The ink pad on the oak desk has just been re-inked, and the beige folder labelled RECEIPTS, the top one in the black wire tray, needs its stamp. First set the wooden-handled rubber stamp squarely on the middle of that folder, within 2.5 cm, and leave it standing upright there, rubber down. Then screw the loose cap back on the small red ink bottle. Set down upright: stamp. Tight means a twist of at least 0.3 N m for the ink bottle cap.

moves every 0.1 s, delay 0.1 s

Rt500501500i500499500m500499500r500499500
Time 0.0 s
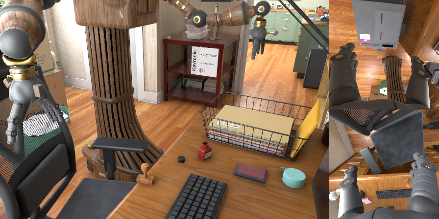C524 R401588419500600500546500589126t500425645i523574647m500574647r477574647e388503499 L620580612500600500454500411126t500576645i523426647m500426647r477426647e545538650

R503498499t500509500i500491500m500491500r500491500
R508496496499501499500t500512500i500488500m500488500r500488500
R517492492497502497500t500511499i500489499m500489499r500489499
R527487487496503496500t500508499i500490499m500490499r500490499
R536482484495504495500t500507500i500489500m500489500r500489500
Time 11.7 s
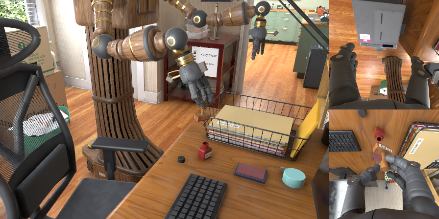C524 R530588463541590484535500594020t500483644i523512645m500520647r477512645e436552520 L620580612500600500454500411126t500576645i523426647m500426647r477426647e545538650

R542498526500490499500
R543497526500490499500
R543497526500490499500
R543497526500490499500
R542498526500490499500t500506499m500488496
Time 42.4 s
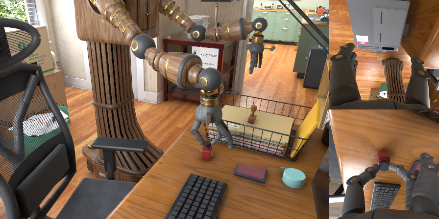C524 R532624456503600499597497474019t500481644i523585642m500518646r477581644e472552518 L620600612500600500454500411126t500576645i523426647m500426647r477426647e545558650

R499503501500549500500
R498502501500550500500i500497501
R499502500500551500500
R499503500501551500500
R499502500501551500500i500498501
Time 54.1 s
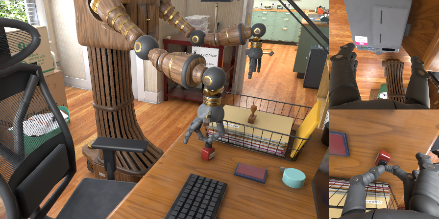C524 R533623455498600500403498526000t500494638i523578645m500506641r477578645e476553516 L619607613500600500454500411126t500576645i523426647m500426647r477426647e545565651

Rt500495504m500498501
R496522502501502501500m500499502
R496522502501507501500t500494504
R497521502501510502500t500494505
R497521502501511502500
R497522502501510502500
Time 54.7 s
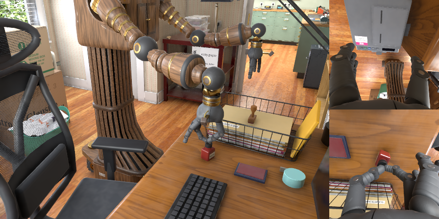C524 R533623455499600500406499534000t500493638i523578645m500506641r477578645e476554516 L619607613500600500454500411126t500576645i523426647m500426647r477426647e545565651

hold
hold
Rm500501503
R497518502t500493505
R497511502i500501500
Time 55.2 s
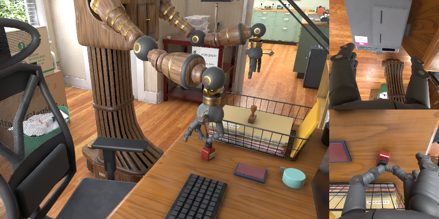C524 R533623455499600500409499542000t500494638i523578645m500506641r477578645e476554516 L619607613500600500454500411126t500576645i523426647m500426647r477426647e545565651

R497507501t500493505i500503499m500502503r500502499
R498507501t500490505i500510495m500507504r500511495
R498507501t500487505i500519489m500512504r500518490
Rt500486505i500517489m500514504
Rt500485505i500513491m500515504r500511492
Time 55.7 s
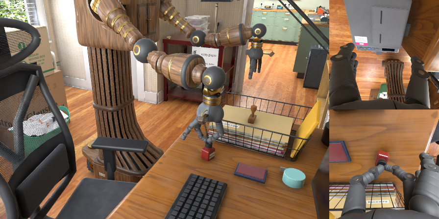C524 R532622456498600501409498542000t500491640i523588640m500507643r477588640e475556516 L620607612500600500454500411126t500576645i523426647m500426647r477426647e545565651

Rt500484505m500509502r500506495
Rt500482506i500507493m500503501r500505496
Rt500480506i500504496r500504496
R500507501t500479507i500504496
R500504502t500478507r500504496
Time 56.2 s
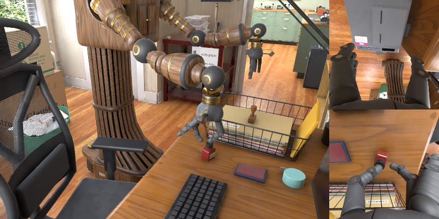C524 R532622455498600501409498542017t500486641i523599632m500521647r477599632e474556516 L619607612500600500454500411126t500576645i523426647m500426647r477426647e545565651

R501502502t500479506i500504496r500502498
R501501502
R501502502501494501500t500481502m500505500
R500503501501483501500t500487500r500502498
R499504501500474501500t500492500
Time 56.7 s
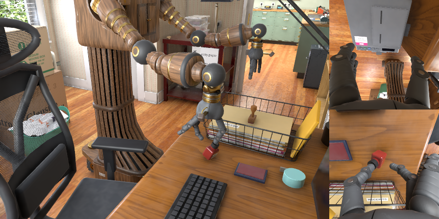C524 R532620455498600501408498539038t500465647i523598633m500521647r477597634e473557516 L620608612500600500454500411126t500576645i523426647m500426647r477426647e545565651

R500502501500471501500t500507499i500504496
R500502501500470500500t500513498
R500503500500470500500t500513498
R499505500500477500500t500509498i500506494
R500503500500489500500
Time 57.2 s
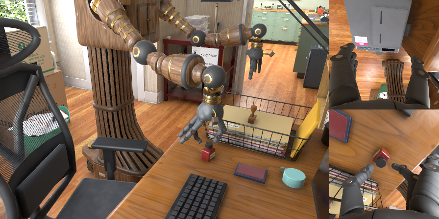C524 R532622456497600500401497486040t500468646i523598633m500526647r477596635e474557517 L620607612500600500454500411126t500576645i523426647m500426647r477426647e545565651

R500501500500497500500
R500499501i500504496r500504497
hold
Rr500504496
Rr500504496
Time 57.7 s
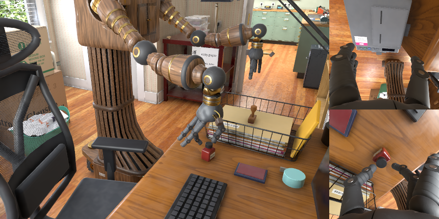C524 R532623456497600499403497476035t500472645i523599633m500526647r477598634e474558517 L620608612500600500454500411126t500576645i523426647m500426647r477426647e545565651

Rr500504496
R499500500i500504496r500502498
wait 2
R500500500
Ri500504496
R500499500
R500495500
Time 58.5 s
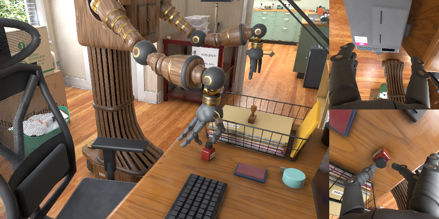C524 R532623456497600499403497476035t500473645i523598633m500526647r477596635e474558517 L620608612500600500454500411126t500576645i523426647m500426647r477426647e545565651

R501491500500498500500
R501493499500481500500i500504496
R500497500500461500500
R500499500500452500500i500506494
R500499500500451500500
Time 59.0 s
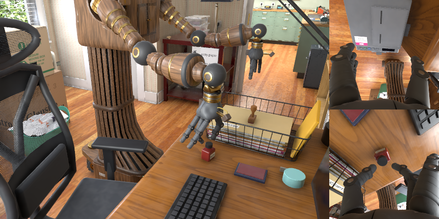C524 R532620456497600498420497440035t500473645i523598633m500526647r477596635e473558517 L620608612500600500454500411126t500576645i523426647m500426647r477426647e545565651

R500498500500451500500
R500498500500451500500i500504496
R500498500500450500500
R500498499500450500500
R501497499500451500500
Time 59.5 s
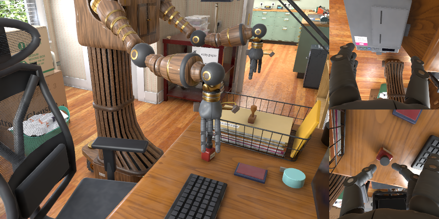C524 R532619455500600497502497400035t500473645i523599633m500526647r477596635e472560518 L620608612500600500454500411126t500576645i523426647m500426647r477426647e545565651

R501497499500451500500
R501496499500451500500i500504496
R501496499500451500500
R501496499500450500500
R501496499501450500500
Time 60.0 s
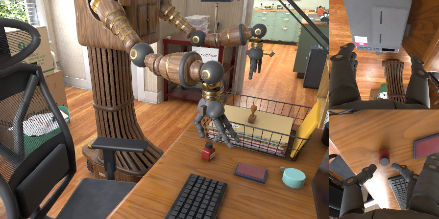C524 R533618455503600498583497444035t500473645i523598633m500526647r477596635e471560517 L620608612500600500454500411126t500576645i523426647m500426647r477426647e545565651

R501495499501451500500i500504496
R501494499500453500500
R500496500499469500500
hold
Ri500504496
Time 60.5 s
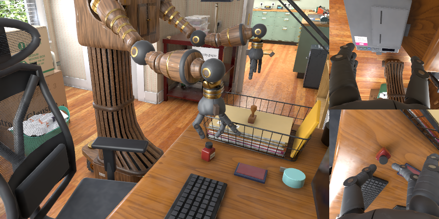C524 R534616454503600500599497515035t500473645i523598633m500526647r477596635e472557516 L620608612500600500454500411126t500576645i523426647m500426647r477426647e545565651

hold
R500500500
R500504500e501503500 L500504500e500505500
R500511500i500504496e501511500 L500512500e500512500
R500517500e501517500 L500517500e500518500
R500517500e500517500 L500516500e500518500
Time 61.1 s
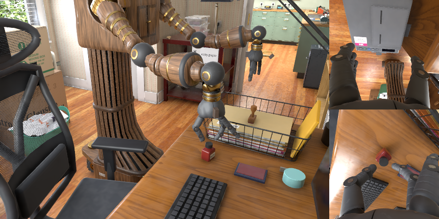C524 R534619454503600500599497515035t500473645i523598634m500526647r477596635e472559516 L620611612500600500454500411126t500576645i523426647m500426647r477426647e545568651

R500510500e500511500 L500510500e500512500
Ri500504496
hold
hold
hold
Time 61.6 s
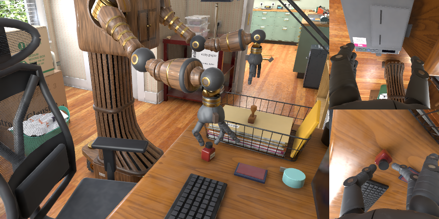C524 R534623454503600500599497515035t500473645i523597634m500526647r477596635e472564516 L620615612500600500454500411126t500576645i523426647m500426647r477426647e545573651

Ri500504497
Rt500505500i500505495m500494500r500507494
hold
Rt500505500m500494500
Rt500505500m500496500
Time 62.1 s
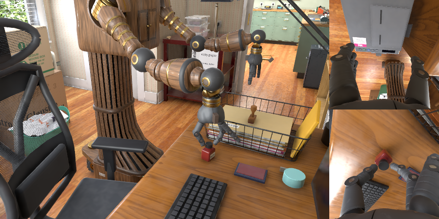C524 R534623454503600500599497515027t500476645i523598633m500521647r477600632e472564516 L620615612500600500454500411126t500576645i523426647m500426647r477426647e545573651

Rt500505498i500504497m500492497r500502498
Rt500512496i500501499m500481493r500498501
Rt500516494i500497502m500475489r500495504
Rt500514495i500493505m500478491r500493505
R499502501t500510497i500494505m500485495r500495504
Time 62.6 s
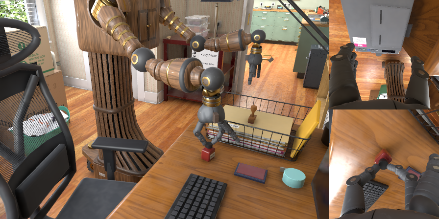C524 R534622454503600500599497515011t500483643i523597634m500512644r477595636e472564516 L620615612500600500454500411126t500576645i523426647m500426647r477426647e545573651

Ri500493505m500489496r500497502
Rt500502500i500493504m500493497
Rt500500501i500495504m500496499r500499500
Rt500498502i500495503m500499500r500499501
R499506501t500497502i500497501m500501500
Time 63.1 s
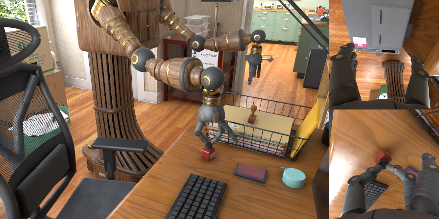C524 R534622454503600500599497515008t500486642i523588640m500512645r477589639e472564516 L620615612500600500454500411126t500576645i523426647m500426647r477426647e545573651

R499509501i500502498r500501499
R498512501t500496502i500505496m500502501r500506495
R498515502t500495502i500508495r500508494
R498518502i500507496m500502501r500510493
R498520502i500506496
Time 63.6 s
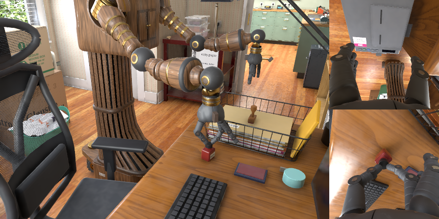C524 R534622454504600499599496515009t500486642i523592637m500513645r477593638e472564516 L619615612500600500454500411126t500576645i523426647m500426647r477426647e545573651

R498521502i500504497r500505496
Rt500494503i500503497m500502502r500503497
Rt500496503i500502498m500500501
Rt500497502i500498501m500497500r500499501
R498520502502502501500t500498502i500496503r500499501
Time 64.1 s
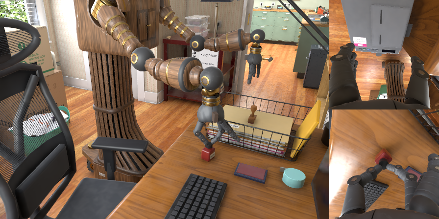C524 R534623454504600498599496515009t500486642i523597633m500513644r477597634e472564516 L619615613500600500454500411126t500576645i523426647m500426647r477426647e545573651

R498520502502519501500r500499501
R497521502502538501500t500499502i500496503m500495500r500497502
R497521502502547500500i500495504r500496503
R497521502502550500500i500494504
R498521502502551500500i500493504r500496503
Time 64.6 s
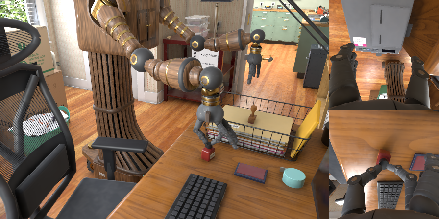C524 R533623454504600497591495459009t500486641i523591638m500513645r477593637e472565516 L619615613500600500454500411126t500576645i523426647m500426647r477426647e545573651

R498521502502550501500t500498502i500494504m500496500r500497502
R498521502502550501500t500497502i500496502m500497500r500499500
R498521502502550500500i500499500m500498500r500502498
R498521502502550500500i500502499r500501499
R498520502502550501500m500497500r500497501
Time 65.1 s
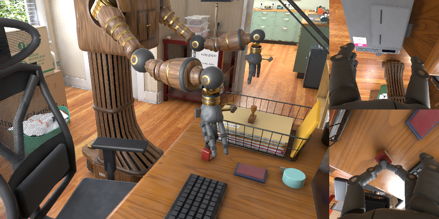C524 R533623454502600496519495402009t500486641i523584642m500513644r477591638e472566517 L619615613500600500454500411126t500576645i523426647m500426647r477426647e545573651

R498520502501548501500t500500502i500501500m500493499r500495503
R498520502501531501500t500501501i500496502m500491498r500493504
R498520501501512501500t500502501m500490498r500493504
R498520501i500495503r500493504 L501501497
Rt500501501i500495503m500491498r500494503
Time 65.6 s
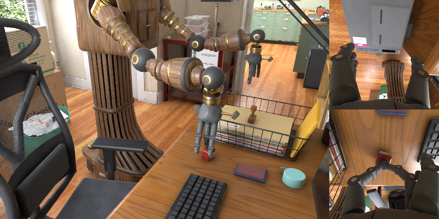C524 R533623455500600496463496407009t500486641i523583642m500513644r477584642e473565517 L619615613500600500454500411126t500576645i523426647m500426647r477426647e545573651

R498520501502501502500i500495502m500492498
R498520501502510502500t500500501i500498501r500497501
R498520502501521501500i500498500
R498520502501525501500i500499500m500493499
R498520502501524501500
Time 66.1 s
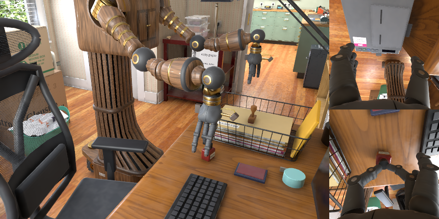C524 R533623455500600496445497416009t500486641i523578645m500513644r477578645e473565517 L619615613500600500454500411126t500576645i523426647m500426647r477426647e545573650

R498520502501522502500t500501501m500492498
R498520501502519502500
R498520501502512501500
Rm500491498
R498520501501502502500t500502501m500490498
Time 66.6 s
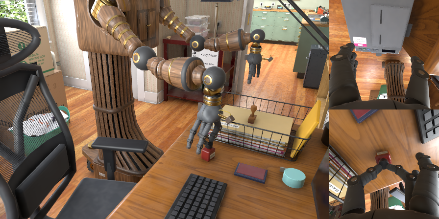C524 R533623455499600497423497436009t500486641i523578645m500513644r477578645e474564517 L619615613500600500454500411126t500576645i523426647m500426647r477426647e545573650

hold
hold
R498521501501505501500
R498521501501509501500
R498521501501510502500t500501501m500492498
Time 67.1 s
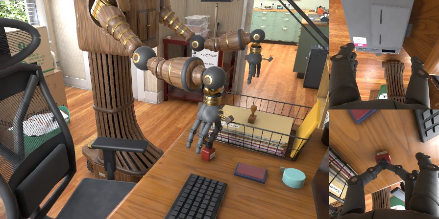C524 R533623455499600497420497440009t500486641i523578645m500513644r477578645e474564517 L619615613500600500454500411126t500576645i523426647m500426647r477426647e545573650

R498521501502510502500
Rt500500501
Rm500493499
R497521502501502502500m500492498
Rt500498502i500502499m500495499r500502500
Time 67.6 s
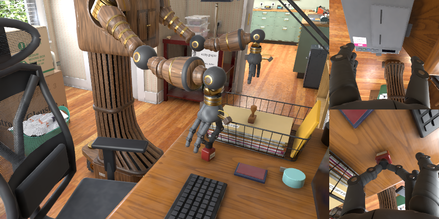C524 R533623455499600497415498448009t500486641i523578645m500514644r477578645e474563516 L619615613500600500454500411126t500576645i523426647m500426647r477426647e545573650

Ri500505498r500505498
Ri500508497r500507497
R497523502i500508496r500507496
R497525502i500506496r500507496
R496525502502506502500i500505497r500505497
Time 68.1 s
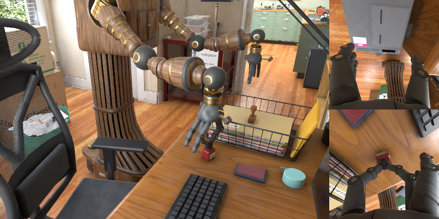C524 R534623455499600497414497449010t500487641i523586641m500514644r477585642e474563517 L619614613500600500454500411126t500576645i523426647m500426647r477426647e545573650

R496525502502512502500t500499502m500493499r500504498
R497525502502515502500t500500502i500502499m500492499r500502499
R497525502502514502500t500501502i500499500m500490499r500499500
R497525502502508502500i500498501m500489498r500500499
Rt500502501i500498501m500488497r500499501
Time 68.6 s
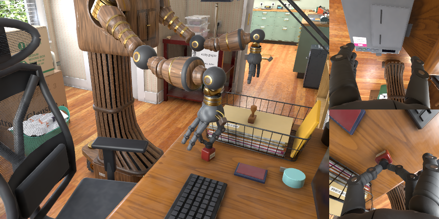C524 R533623455499600498406498467010t500487641i523589639m500514644r477589640e474563516 L619614613500600500454500411126t500576645i523426647m500426647r477426647e545573651

Rt500503500i500498502m500487496r500498501
R497525502501501503500t500504500i500496502m500486496r500495503
Rt500505500i500495503m500485495r500496502
Rm500483495r500495503
Rt500506499i500496502m500482494r500495502
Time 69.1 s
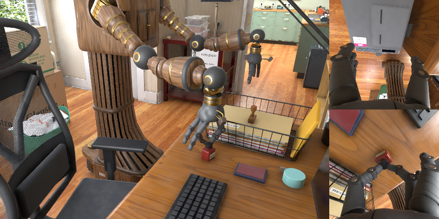C524 R534623455499600497405498468009t500487641i523584642m500514644r477585642e475563517 L619614613500600500454500411126t500576645i523426647m500426647r477426647e545573650

R497523501t500507499i500499500m500481493r500498501
R497522501t500508498i500501499m500480492r500501499
Rm500479492
R497521501502501502500t500509498m500478491
R497521501502506502500t500510497m500476490
R497522501502511502500
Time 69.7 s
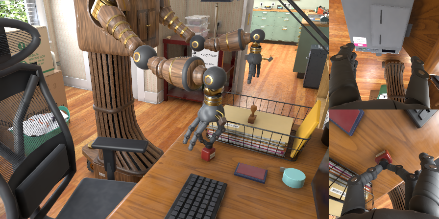C524 R533623455499600498405498468009t500487641i523583642m500514644r477583642e475563516 L619615613500600500454500411126t500576645i523426647m500426647r477426647e545573650

R497522501501513502500t500512496i500499501m500475488r500499501
R497521502501513502500i500498501m500474488r500498501
R497521502501512502500t500513495i500497502m500473487r500497502
R498521501502510502500t500514495i500497502m500472486r500497502
R498521501502506502500
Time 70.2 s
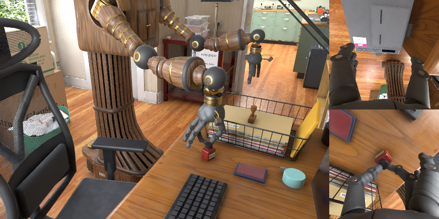C524 R533623455498600498401498488008t500487641i523582643m500513644r477582643e475563516 L619615613500600500454500411126t500576645i523426647m500426647r477426647e545573650

Ri500497501r500497501
R497521501501502501500
Rt500513495m500473487r500498501
hold
R498520501
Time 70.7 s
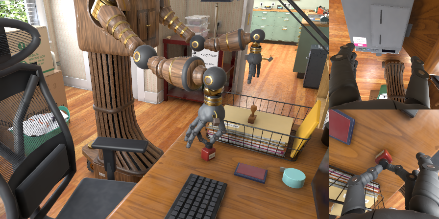C524 R533623455499600498400499492008t500487641i523578645m500513644r477578645e475563516 L619615613500600500454500411126t500576645i523426647m500426647r477426647e545573650

R498514501
R499508500t500512496m500474488
R499507500t500507498i500506497m500482493r500506497
Rt500498502i500514492m500496499r500516490
Rt500492503i500519489m500507502r500517489
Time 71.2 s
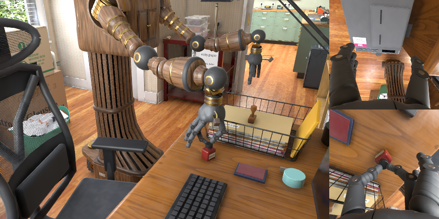C524 R533623455498600499400498493008t500487642i523581643m500513645r477581644e475563516 L620615612500600500454500411126t500576645i523426647m500426647r477426647e545573650

Rt500490503m500509502r500513491
Rt500489504i500511491m500510502r500510493
Rt500487504i500506494m500510502
Rt500486505m500503501r500505496
R500507501t500485505m500499500r500504497
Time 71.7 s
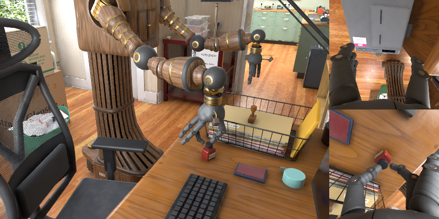C524 R533623455498600499400498493020t500485642i523598633m500522647r477600632e475563516 L619615612500600500454500411126t500576645i523426647m500426647r477426647e545573650

R501504500t500484505i500504496
R501501500t500484505
R501498500t500485504
R500495501t500484503m500504500
R500490501t500480500i500504496m500510500
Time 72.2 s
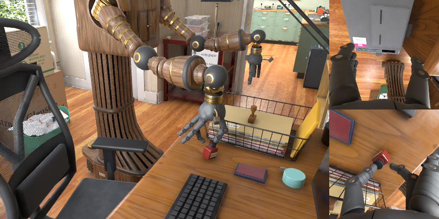C524 R534621455498600500400498493031t500472646i523598633m500521647r477603629e475562516 L620615612500600500454500411126t500576645i523426647m500426647r477426647e545573650

R500483500t500491499
R500474500t500501498
R499469500t500507498
R499472500i500504496
R500478500t500504499
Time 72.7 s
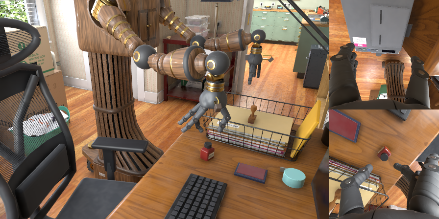C524 R533609455497600499400497493049t500464645i523598633m500530647r477603629e474561515 L620615612500600500454500411126t500576645i523426647m500426647r477426647e545573650

R500488500
hold
Rt500501500
Ri500504496
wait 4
Ri500504497
hold
hold
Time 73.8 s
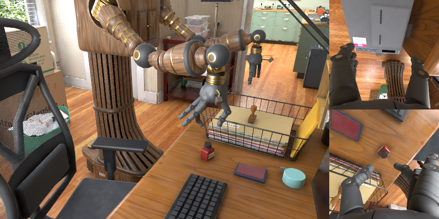C524 R534604455497600500400497493046t500467645i523598633m500531647r477603629e475560515 L620615612500600500454500411126t500576645i523426647m500426647r477426647e545573650

Ri500504496
hold
Ri500504497
Ri500503498
Ri500504497
Ri500501499
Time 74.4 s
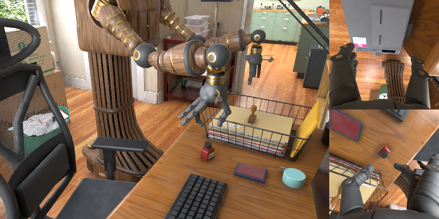C524 R534604455497600500400497493046t500467645i523601630m500531647r477603629e475560515 L620615612500600500454500411126t500576645i523426647m500426647r477426647e545573650

done
